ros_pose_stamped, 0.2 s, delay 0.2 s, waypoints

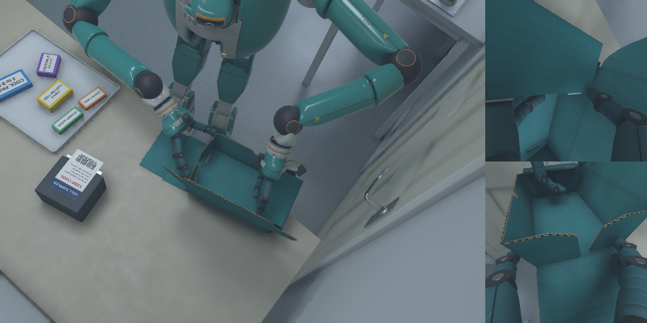R 473 136 880, 29 81 -50, 94 -34 0, 126, tips 0 -75 145, 12 74 147, -12 74 147. L 556 326 921, 59 7 -80, 79 12 60, 59, tips 0 38 145, 12 -38 147, -12 -38 147. Base. Camera 992 248 1963, -45 0 -89, -34 93 17
right_pose: {position: {x: 0.4728, y: 0.1359, z: 0.8802}, orientation: {x: -0.708, y: -0.500, z: -0.409, w: 0.286}}
right_gripper: {position: 0.1261}
right_thumb: {thumb_x: 0.0000, thumb_y: -0.0751, thumb_z: 0.1452}
right_index: {index_x: 0.0115, index_y: 0.0739, index_z: 0.1469}
right_middle: {middle_x: -0.0115, middle_y: 0.0741, middle_z: 0.1467}
left_pose: {position: {x: 0.5562, y: 0.3259, z: 0.9213}, orientation: {x: 0.622, y: 0.717, z: 0.233, w: 0.212}}
left_gripper: {position: 0.0591}
left_thumb: {thumb_x: 0.0000, thumb_y: 0.0383, thumb_z: 0.1450}
left_index: {index_x: 0.0115, index_y: -0.0377, index_z: 0.1468}
left_middle: {middle_x: -0.0115, middle_y: -0.0380, middle_z: 0.1468}
base: {forward: 0.0000, left: 0.0000, turn_left: 0.000}

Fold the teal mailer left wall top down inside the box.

right_pose: {position: {x: 0.4714, y: 0.1212, z: 0.8919}, orientation: {x: -0.679, y: -0.540, z: -0.393, w: 0.306}}
right_gripper: {position: 0.1017}
right_thumb: {thumb_x: 0.0000, thumb_y: -0.0632, thumb_z: 0.1452}
right_index: {index_x: 0.0115, index_y: 0.0559, index_z: 0.1463}
right_middle: {middle_x: -0.0115, middle_y: 0.0554, middle_z: 0.1462}
left_pose: {position: {x: 0.5482, y: 0.3011, z: 0.9326}, orientation: {x: 0.518, y: 0.792, z: 0.266, w: 0.182}}
left_gripper: {position: 0.0581}
left_thumb: {thumb_x: 0.0000, thumb_y: 0.0381, thumb_z: 0.1460}
left_index: {index_x: 0.0115, index_y: -0.0370, index_z: 0.1469}
left_middle: {middle_x: -0.0115, middle_y: -0.0373, middle_z: 0.1470}
base: {forward: 0.0000, left: 0.0004, turn_left: 0.000}
